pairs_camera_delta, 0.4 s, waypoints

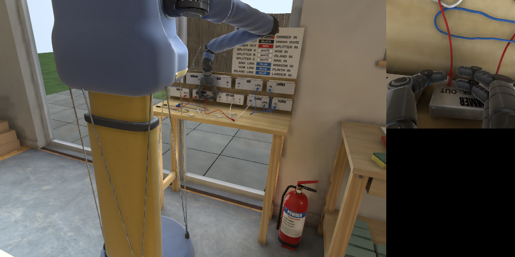R 102 -211 1839, 2 89 45, -94 -14 32, 21, tips 0 -22 159, 15 21 160, -15 21 160. Camera 1377, 1 -93 -37

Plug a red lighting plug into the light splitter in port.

position x=-1 y=-13 z=-19 rotation rx=+0.0 ry=-1.9 rz=-0.7 grip=-1 thumb thumb_x=+0 thumb_y=+0 thumb_z=+0 index index_x=+0 index_y=+0 index_z=+0 middle middle_x=+0 middle_y=+0 middle_z=+0
